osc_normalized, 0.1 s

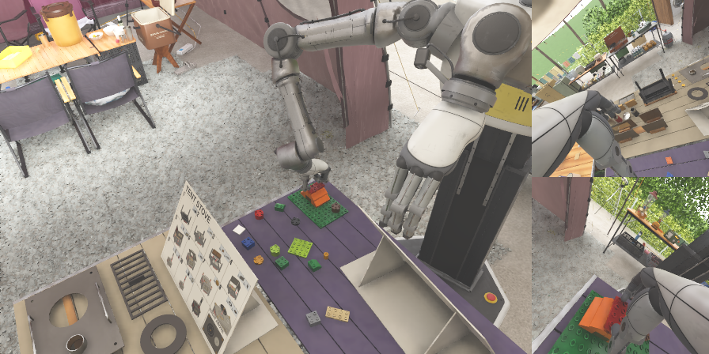R 261 -437 66, -1 0 -100, -97 26 1, 29, tips 15 19 122, 17 80 123, 7 48 69, -11 45 62. L 659 45 623, 0 0 -100, -100 0 0, 104, tips 9 10 133, 25 -112 135, 7 -113 135, -11 -113 131. Base. Camera 1090 192 1057, -51 -54 -67, -68 73 -7

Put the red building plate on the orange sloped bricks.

[0.005, 0.000, -0.013, 0.000, 0.000, 0.000, 0.74, 0.000, 0.000, 0.000, 0.000, 0.000, 0.000, 0.000, 0.000, 0.000, 0.000, 0.000, 0.000, 0.000, 0.000, 0.000, 0.000, 0.000, 0.000, -1.00, 0.000, 0.000, 0.000, 0.000, 0.000, 0.000, 0.000, 0.000, 0.000, 0.000, 0.000, 0.000, 0.000, 0.000, 0.000]
